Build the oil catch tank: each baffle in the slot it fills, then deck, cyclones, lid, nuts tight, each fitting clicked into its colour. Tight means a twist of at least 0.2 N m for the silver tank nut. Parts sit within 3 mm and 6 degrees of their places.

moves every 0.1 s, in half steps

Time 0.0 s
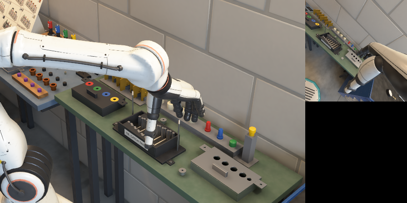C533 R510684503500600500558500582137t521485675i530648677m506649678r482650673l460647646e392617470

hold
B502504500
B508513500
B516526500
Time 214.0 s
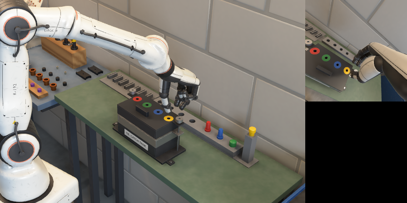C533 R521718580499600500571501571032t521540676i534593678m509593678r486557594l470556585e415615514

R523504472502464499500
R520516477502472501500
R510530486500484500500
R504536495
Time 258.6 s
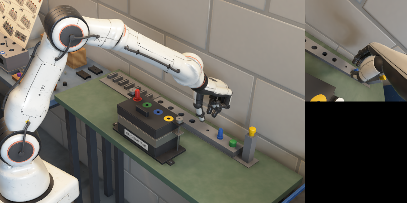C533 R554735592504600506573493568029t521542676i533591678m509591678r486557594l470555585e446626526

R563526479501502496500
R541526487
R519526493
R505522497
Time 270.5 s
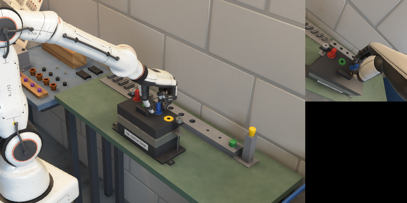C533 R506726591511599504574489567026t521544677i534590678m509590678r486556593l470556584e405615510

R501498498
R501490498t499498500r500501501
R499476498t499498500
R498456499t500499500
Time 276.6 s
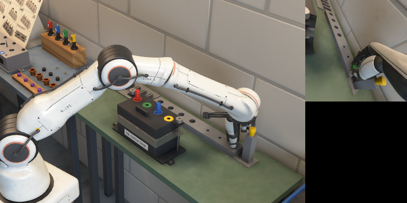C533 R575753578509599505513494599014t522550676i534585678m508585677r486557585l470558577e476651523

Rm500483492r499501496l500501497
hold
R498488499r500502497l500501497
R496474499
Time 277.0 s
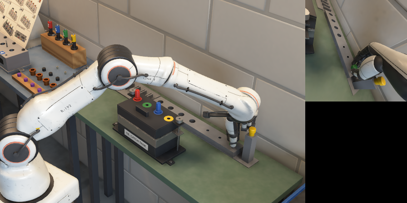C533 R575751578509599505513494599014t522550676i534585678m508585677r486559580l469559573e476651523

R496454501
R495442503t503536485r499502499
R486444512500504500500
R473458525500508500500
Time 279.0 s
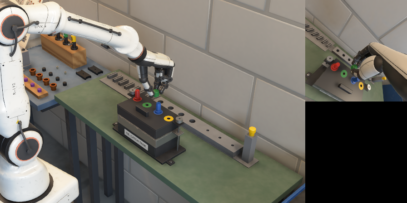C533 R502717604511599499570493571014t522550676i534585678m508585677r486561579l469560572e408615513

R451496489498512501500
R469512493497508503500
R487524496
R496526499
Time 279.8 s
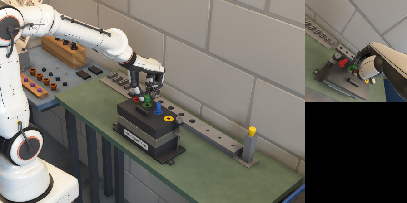C533 R496722602510599497574495567014t521550676i533585678m508585677r486561579l469560572e406615510

hold
hold
hold
R501500498
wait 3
R502504499499500502500
R502508499498500506500
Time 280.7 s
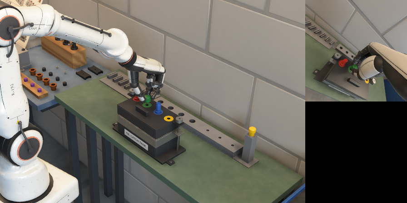C533 R497722602510599497574495567014t521550676i533585678m508585677r486561579l469560572e406615511

R502514499498500506500
R502516499
R501516498499500502500
R501514498
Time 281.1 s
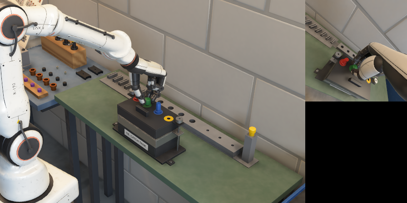C533 R497725602507600496574498567014t521550676i533585678m508585677r486561579l469560572e408615513

R501512498
hold
hold
hold
R501516498
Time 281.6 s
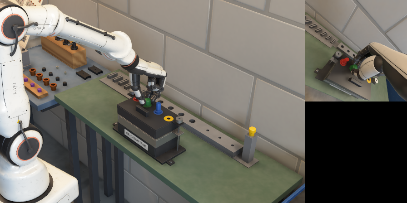C533 R497726602506600496574498567014t521550676i533585678m508585677r486561579l469560572e408615513

R501524498
R499528498
R501528498t505537484i497480492
R501528498
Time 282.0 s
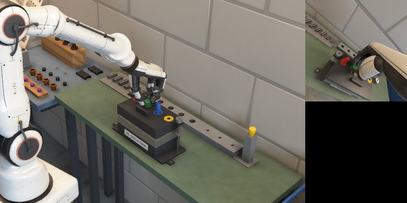C533 R497727602507600496574497567014t521549676i534583678m508584677r486561579l469560572e409615513

hold
hold
R501518498
R501510498
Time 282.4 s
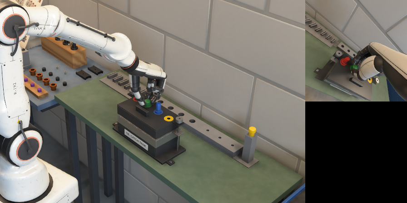C533 R497727602507600496574498567013t521549676i534583678m508584677r486561579l469560572e409615513

R501500498
R501492498500500500500
R500492500
hold
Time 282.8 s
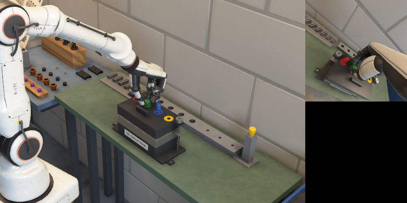C533 R497727602506600496574498567014t521549676i535583678m508585677r486561579l469560572e408615513

hold
R500496500
R500500500t503529489i497486495m500487494
Rt501510497i499495498m500496498
Rt500499500i500501500m500501500
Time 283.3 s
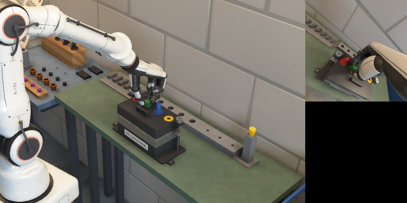C533 R497727602506600496574498567015t521548676i535584678m508585677r486561579l469560572e408615513

Rt500499500i500501500m500501500
Rt500499500i500502500m500502500
R499500498t500499500i500502500m500502500
Rt500495500i500506500m500506500r500499502l500499502
Rt500490500i499509500m500511500
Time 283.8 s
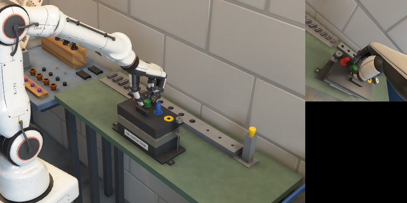C533 R497727602506600496574498567026t521543677i535589678m508591677r486560581l468559573e408615513

Rt500492500m500508501r500497508l501497507
Rt500496500m501502501r500498506l501498504
Rl501498507
Rr500500503l501499506
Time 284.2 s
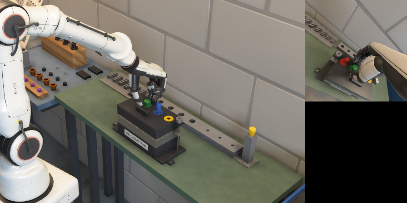C533 R497727602506600496574498567034t521540676i534595678m509595678r486558587l469556580e408615513

Rt500496501
Rr500500503
Rr500500503l501500501
Rt500495501r500500503
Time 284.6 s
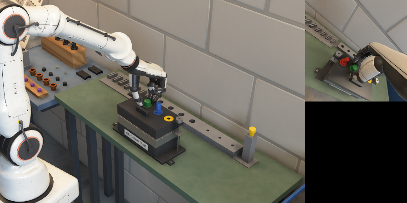C533 R497727602506600496574498567034t521540676i534595678m509595678r486558591l470555584e408615513

Rr500500503
R499498498
R499490498t500495501
R499478498t500495501
R503458497t500495500
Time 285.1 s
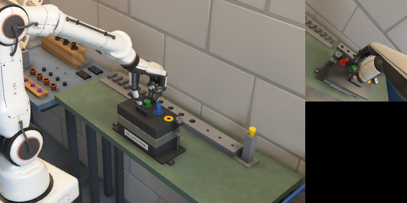C533 R497724602506600496574498567038t521536677i534595678m509595678r486558594l470555584e408615512

R510448495t500498500
R522454488t500502499
R539470481t500504500
R563486471502500501500
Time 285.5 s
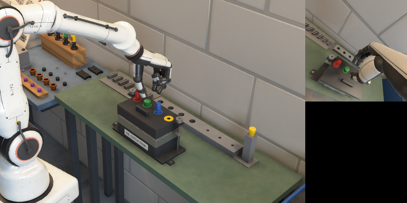C533 R502715600507600496574498567038t521536677i534595678m509595678r486558594l470555584e406615511

R582496464
R592498459504500501500
R594498458
R597498454502502499500
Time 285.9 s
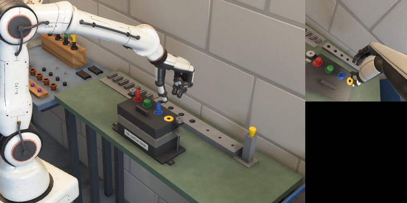C533 R521715592505600498574498568036t521538677i534595678m509595678r486558594l470555584e415615516

R597500456502502499500
R596500458
R594500458502500499500
R594498458
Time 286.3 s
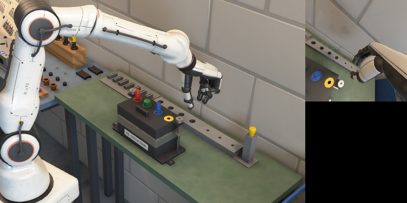C533 R543715583504600500574497568036t521538677i534595678m509595678r486558594l470555584e429618519

R595498456502502499500
R595498456502502499500
R595500456505500497500
R594498458
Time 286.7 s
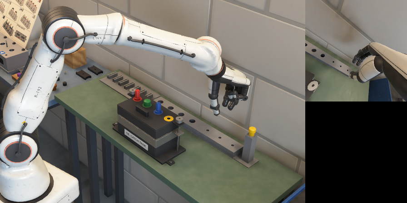C533 R564715574503600502574496568036t521538677i534595678m509595678r486558594l470555584e445625520

R594498458502502499500
R582502464502502499500
R568508470
R546520479
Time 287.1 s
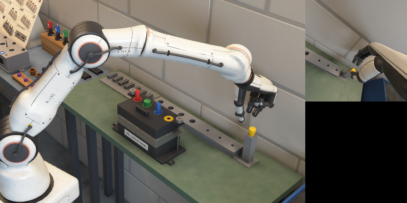C533 R583716567503600504574495567036t521538677i534595678m509595678r486558594l470555584e460634519

R527532485
R510534495
R500524500
R496512499501500498500
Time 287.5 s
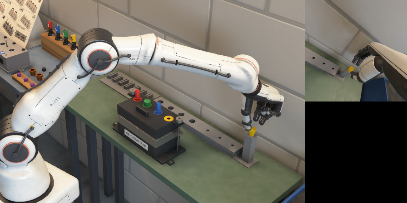C533 R587723565503600504574495567036t521538677i534595678m509595678r486558594l470555584e464638519

R496504499
R498498499
hold
hold
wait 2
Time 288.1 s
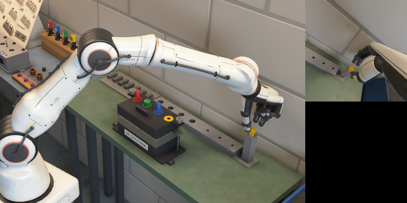C533 R587724565504600504574494567036t521538677i534595678m509595678r486558594l470555584e464638519

hold
R494496500
hold
hold
hold
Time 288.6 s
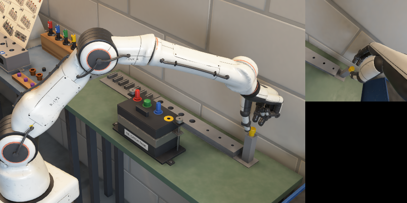C533 R587723565504600504574494567036t521538677i534595678m509595678r486558594l470555584e464637519

R498504499
R496510499
R496516501
R496520501
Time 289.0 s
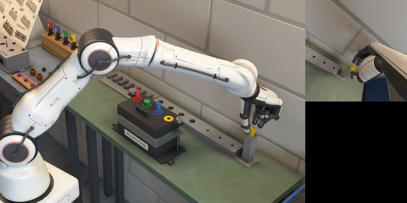C533 R586726565504600504574495567036t521538677i534595678m509595678r486558594l470555584e464638519

R496518501
R498512499
R498504499
hold
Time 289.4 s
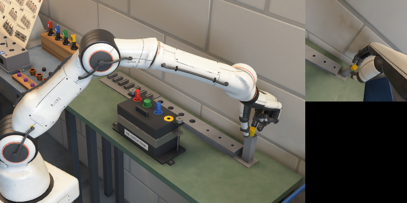C533 R587729565504600504574495567036t521538677i534595678m509595678r486558594l470555584e465638519

R496498499
Rt500504500i500498500m500497500
Rt500510500i500492500m500491500
Rt500513500i500489500m500487500
Rt500512500i500488500m500488500
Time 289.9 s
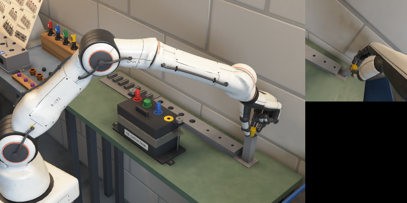C533 R586729565504600504574494567024t521545677i534590678m509589678r486558594l470555584e465638519

Rt500502499i500495500m500498499
Rt500509497i499497499m499495497
Rt502523492i498492497m499489495r500500497l500501497
Rt503530489i497488495m499485494r500500496l501500496
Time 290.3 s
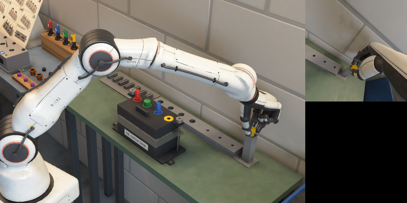C533 R586729565504600504574494567014t522549677i534584678m509584678r486558593l470556583e465638519

Rr500500496l501501496
Ri498487495m499485493r500500496l501501496
Rt502528490r500500496
Rr500501496l500501497
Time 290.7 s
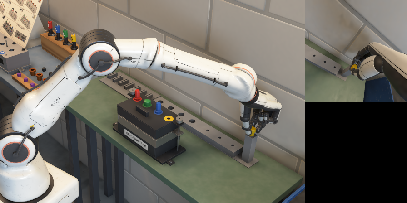C533 R586729565504600504574494567013t522550677i534584678m509584678r486558587l470557578e465638519

Rr500501496l500501497
hold
Rr499501496l500501497
hold
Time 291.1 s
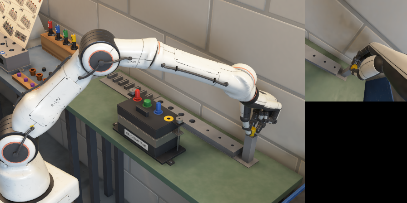C533 R586729565504600504574494567013t522550677i534584678m509584678r486559583l470558575e465638519

R498488499
R498474499r500502498l500501499
R496452499
R496436499
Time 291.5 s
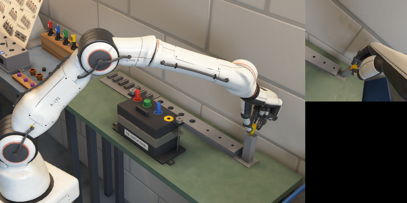C533 R587724565504600504574494567013t522550677i534584678m509584678r486560580l469560573e464637519

R496424501t502530489i497486495m499484493
R498422501t502528490i497487496m499485494
R498420499t502530489i497486495m499484493
R496422499t502533487i496484494m499483492
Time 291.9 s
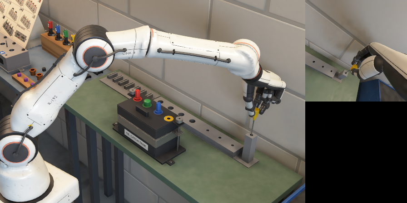C533 R586710565504600504574494567012t522550677i534584678m508583678r486561580l469560573e461635519

R491434502t502530489i497486495m500485493r500501499l500500499
R482450503t502528489
R464466508t502531488i497484494m500484493
R444476512t501528490i497486495m499486494l501500500
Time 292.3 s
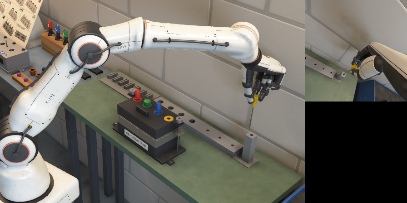C533 R583697566504600504574494567012t522550677i534584678m509583678r486561579l468560572e457632519

R424484517t502530489m499485493
R409486518t502533487i497484494m499483492
R399486522t503537485i496482493m499481491
R397486523t503538483i496481492
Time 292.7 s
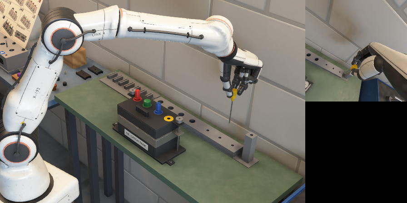C533 R564694570505600505574494567012t522550677i534584678m509583678r486561579l469560572e440622518

R397488523m499481490
R397488523
R397488523
R399488524
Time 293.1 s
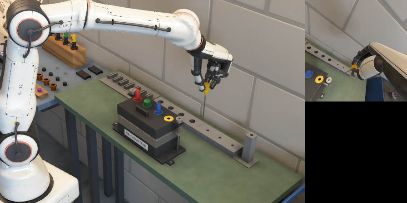C533 R542692575505600505574493567012t522551676i534584678m508583678r486561579l469560572e420616514

R401488524
R403488523
R419490517
R437496514
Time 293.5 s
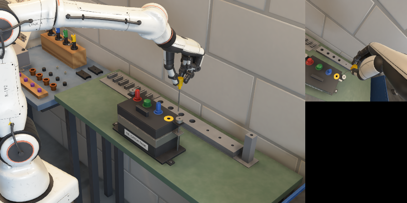C533 R522690579505600504574493567012t522551676i534584678m508583678r486561579l469560572e404615509

R459510511
R477522506
R491526502
R496524499t501531488i497483494m500484493
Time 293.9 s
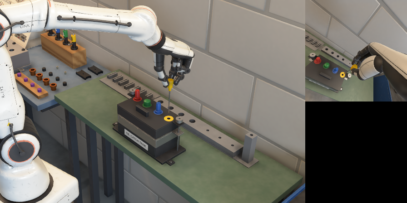C533 R516693581504600504574494567012t522551676i534584678m508583678r486561579l469560572e400615507

R498514499t500526491i497486495m500486494
R500506500
Rt500527490
hold
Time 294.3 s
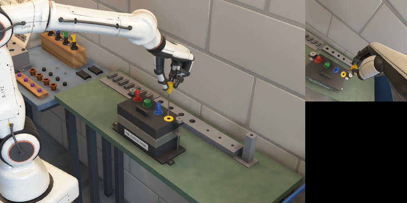C533 R515696581504600504574495567013t521550677i534584678m509583678r486561579l469560572e401615508

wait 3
R501500498
hold
hold
R500500500501500498500
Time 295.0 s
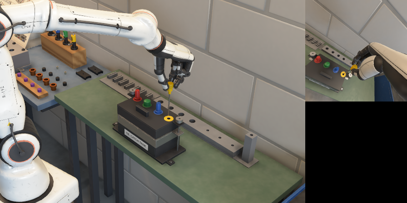C533 R516696581504600504574494567013t521550677i534584678m509583678r486561579l469560572e401615508

hold
hold
R501504498
R501512498498500499500
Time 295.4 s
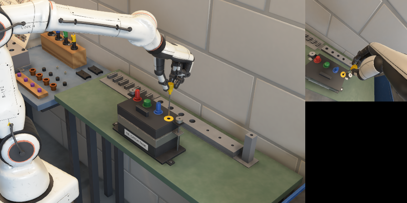C533 R516697581504600504574494567013t521550677i534584678m509583678r486561579l469560572e401615508

R500516500
R500516500
R501516498
R501514498
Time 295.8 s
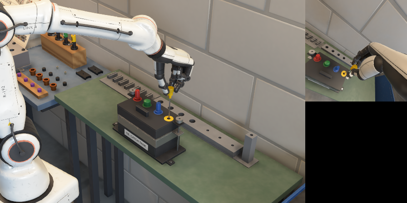C533 R516701581505600503574494567013t521550677i534584678m509583678r486561579l469560572e402615508

hold
hold
hold
R498510499
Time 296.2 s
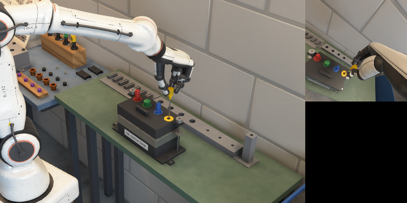C533 R516701581505600504574494567013t521550677i534584678m509583678r486561579l469560572e402615508

R498522499
R500536500
R500546500
R498552499
